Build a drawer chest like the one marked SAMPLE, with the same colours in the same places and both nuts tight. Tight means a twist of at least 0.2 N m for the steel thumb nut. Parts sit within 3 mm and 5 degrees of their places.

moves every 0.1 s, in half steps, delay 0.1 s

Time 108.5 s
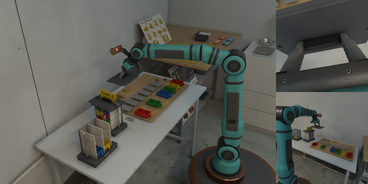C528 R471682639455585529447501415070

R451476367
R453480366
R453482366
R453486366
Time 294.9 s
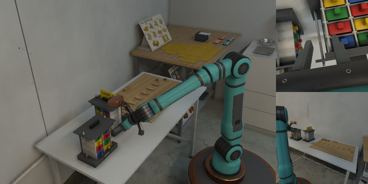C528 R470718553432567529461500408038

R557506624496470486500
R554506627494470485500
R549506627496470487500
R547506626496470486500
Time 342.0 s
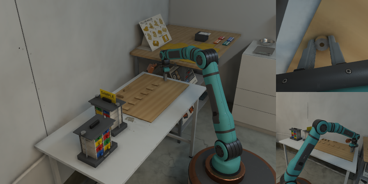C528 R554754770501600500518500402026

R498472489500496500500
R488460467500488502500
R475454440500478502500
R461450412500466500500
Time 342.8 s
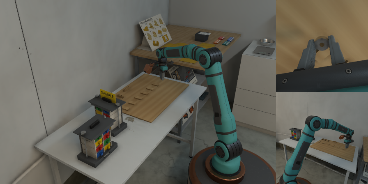C528 R543741747501600500547500412026

R444452377499454502500
R445452378497454501500
R444452377498456499500
R444452377498456499500
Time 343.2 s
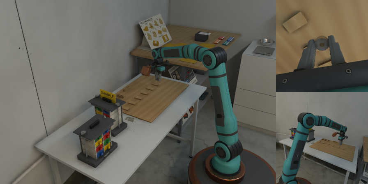C528 R533733726500600500570500428026

R444452376499454501500
R444452378499454501500
R443450379498454501500
R442450380498454501500
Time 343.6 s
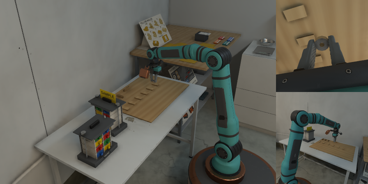C528 R524725705500600501586500450026

R444448380498454501500
R443446381498454501500
R443446381500456500500
R440444383500454500500
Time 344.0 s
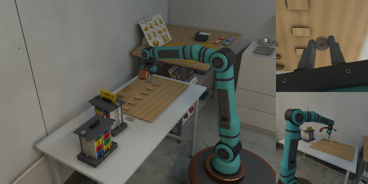C528 R514717685500600501597500475026

R441442383498454501500
R439440383498454500500
R440440384498454500500
R441440383498454500500
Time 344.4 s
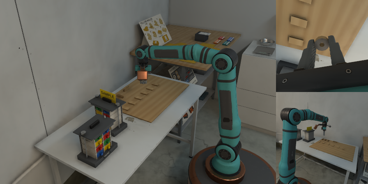C528 R503707666500600501600500502026

R441442383498454500500
R441444384498456500500
R440446383500456500500
R439450381500454502500
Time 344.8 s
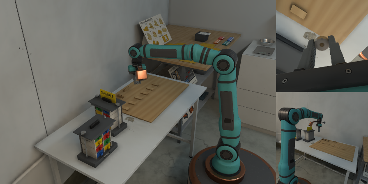C528 R493698646501600500596499529026

R441452378499454502500
R442456377497454501500
R444460375498454499500
R443462375498454499500
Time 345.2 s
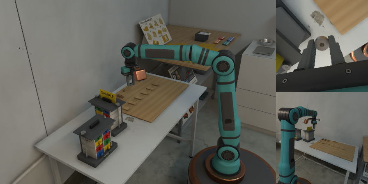C528 R483691625500600500584500554026

R443466373500454500500
R445470374499454502500
R445474374499454502500
R445480373499454501500
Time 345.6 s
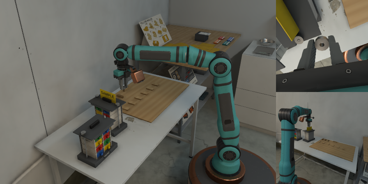C528 R473686603500600500566500575026

R443484372498454501500
R444494371498454501500
R447502372500454500500
R448518375500454500500
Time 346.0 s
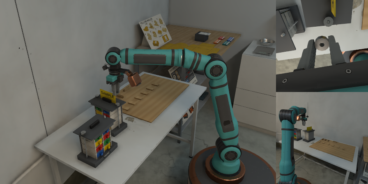C528 R463684581500600500543500590026

R450534382498456501500
R459558400498456501500
R469574424498460501500
R482574453498470500500
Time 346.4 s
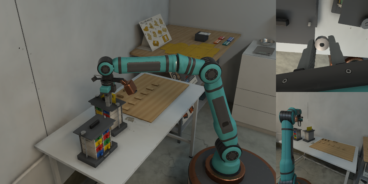C528 R455693563500600500518500598026

R492558477
R499534494500494500500
hold
hold
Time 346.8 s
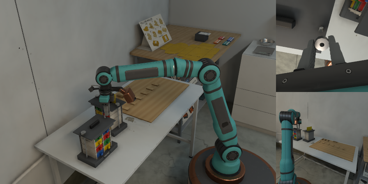C528 R454701560500600500510500599026

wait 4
R502496504
R503496506
hold
hold
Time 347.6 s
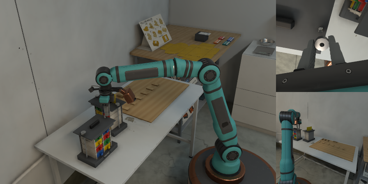C528 R454701560500600500511500599026

hold
R486500503
R472504505
R472510505
R486512503
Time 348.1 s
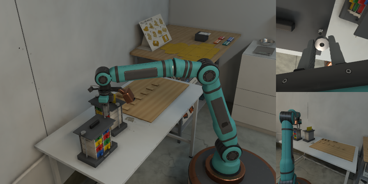C528 R451702561500600500511500599026

R498508502
R502508502
hold
hold
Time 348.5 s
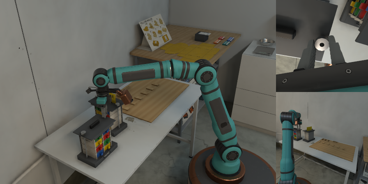C528 R450704561500600500511500599026

hold
hold
R502502500
R502506500
R502508502
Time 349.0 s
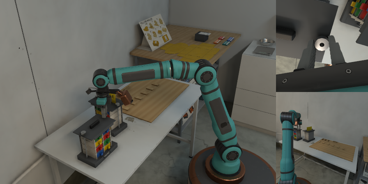C528 R450705561500600500511500599026

R502506502500508500500
R504504502500546500500
R502500502500590500500
R502500502500624500500
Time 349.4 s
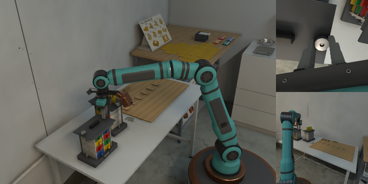C528 R450706561500600500532500595026

R503500501498636501500
R503500501498640501500
R503500503500640500500
R503500502500640500500
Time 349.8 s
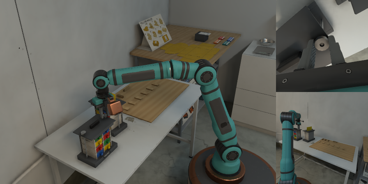C528 R450706561500600500591500541026

R504500502500640500500
R503500503500642500500
R502500502500642500500
R502500502500640500500
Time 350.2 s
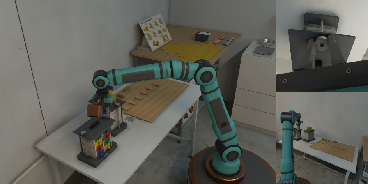C528 R450706561500600500591500459026

R503500501500640500500
R504500502500640500500
R503500503500640500500
R503500502500640500500
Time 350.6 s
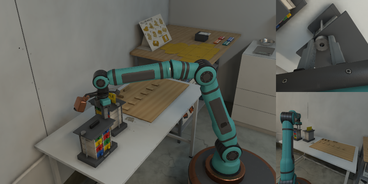C528 R450706561500600500531500405026

R504500501500640500500
R504500502500642500500
R502500502500642500500
R503500501500640500500
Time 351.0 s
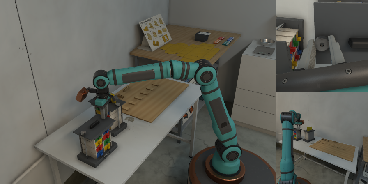C528 R450706561500600499450499414026

R503500501502640499500
R504500502501640499500
R503500502500640500500
R504500502500640500500
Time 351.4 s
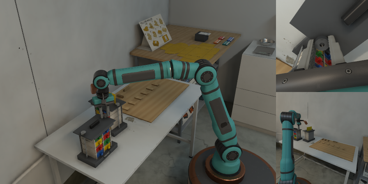C528 R450706561499600500402499479026

R504500503500640498500
R502498502500642498500
R502498502500640498500
R503498501499640498500
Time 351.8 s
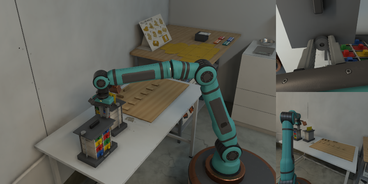C528 R450706561500600500419500559026

R504498502499632498500
R503498503499594499500
hold
hold
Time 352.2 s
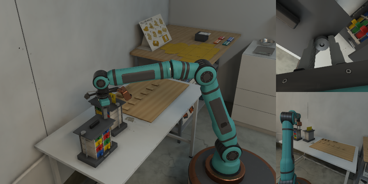C528 R450706561500600500468500595026

hold
R504498501500500500500
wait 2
R504498501500454500510
R504498501500406500507
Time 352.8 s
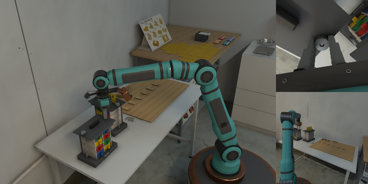C528 R450706561500600500468500595026

R504498501500370500500
R502498501500362500500
R501498501500360500500
R501498502500360500500
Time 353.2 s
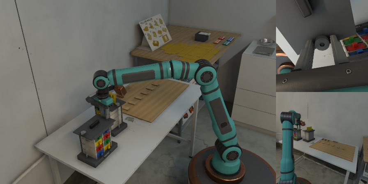C528 R450707561500600500413500550033

R503496501500360500500
R502496502500362502500
R502496502500362502500
R502496502500360502500
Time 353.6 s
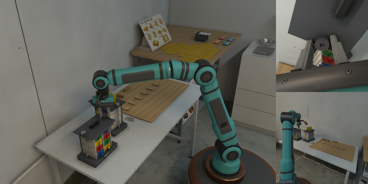C528 R450707561501600500405501469033

R502498501499360502500
R502498501499360502500
R504498502499362501500
R504496502500362500500
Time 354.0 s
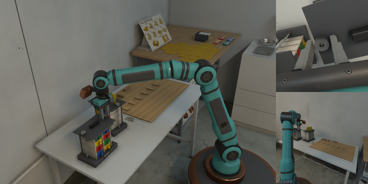C528 R450707561500600500460500408033

R503496501500362500500
R502496502500360500500
R502498502498360500500
R503496503498360499500
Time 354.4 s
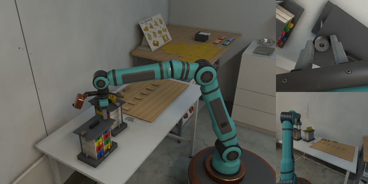C528 R450707561500600501541501409033

R502496501498362499500
R501496501500362500500
R501498502500360500500
R503498501500360500500
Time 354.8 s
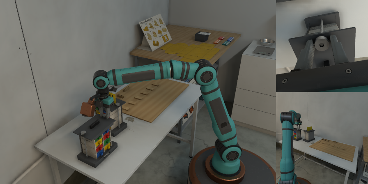C528 R450707561500600500595500470033

R502498502500360500500
R502496502498362500500
R502496502500362498500
R502496501501362498500
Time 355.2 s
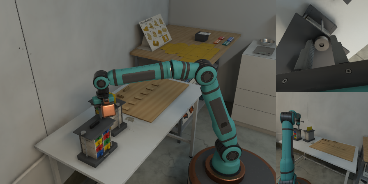C528 R450707561499600500586501551033

R503498500501360498500
R503498500500368500500
R504498502500406500500
hold
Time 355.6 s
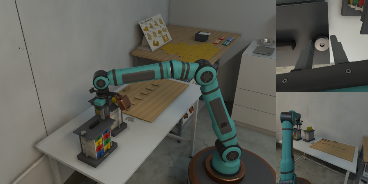C528 R450707561500600500523500597033

R502498502
hold
hold
R502498502500500500483
